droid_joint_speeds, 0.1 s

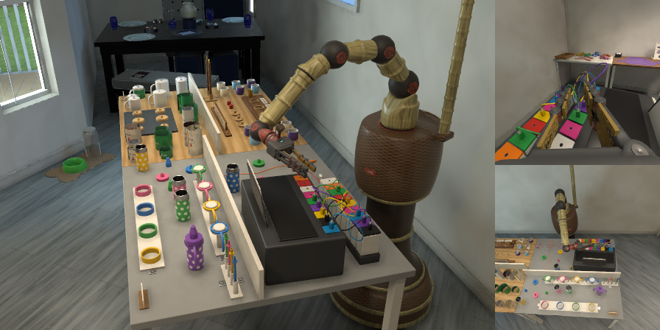R joints 14 41 37 57 73 91 44, 722 101 280, 3 98 -20, 100 -3 1, 28. Torso joints 288. Base. Camera 1840 1162 1102, -55 -69 -47, -78 63 -1

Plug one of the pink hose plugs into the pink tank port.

[0.08, -0.64, -0.09, 0.34, -0.25, -0.11, 0.36, 0.78, 0.000, 0.000, 0.000, 0.00]
